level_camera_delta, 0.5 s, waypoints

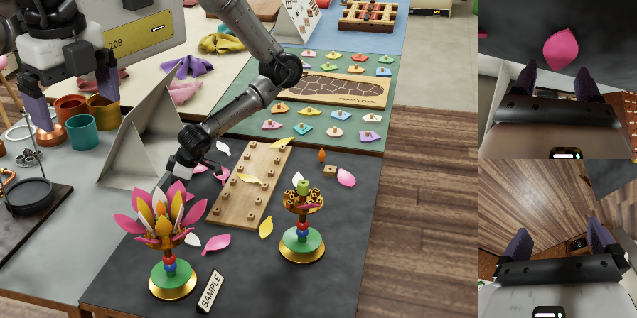R -234 325 640, 0 100 0, 68 0 74, 94. L -231 932 1271, -41 91 2, -5 0 -100, 66. Base. Camera 975, -3 55 83, 100 5 0

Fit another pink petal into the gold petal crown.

R500500500 L500523500500501501500 B500500500
